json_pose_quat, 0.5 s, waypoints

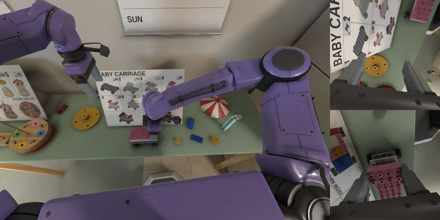R 354 17 101, 1 13 -99, -100 8 0, 63. L 489 221 281, 0 1 -100, -100 7 0, 76. Base. Camera 120 -8 618, 55 -7 -83, -12 -99 0
{"right": {"position": [0.354, 0.017, 0.101], "rotation": [0.046, -0.678, 0.732, 0.043], "gripper": 0.063}, "left": {"position": [0.489, 0.221, 0.281], "rotation": [0.001, -0.681, 0.733, 0.004], "gripper": 0.076}, "base": [0.000, 0.000, 0.000]}

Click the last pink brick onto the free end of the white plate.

{"right": {"position": [0.354, 0.017, 0.081], "rotation": [0.047, -0.675, 0.735, 0.043], "gripper": 0.052}, "left": {"rotation": [0.002, -0.682, 0.731, 0.002]}, "base": [0.000, 0.000, 0.001]}
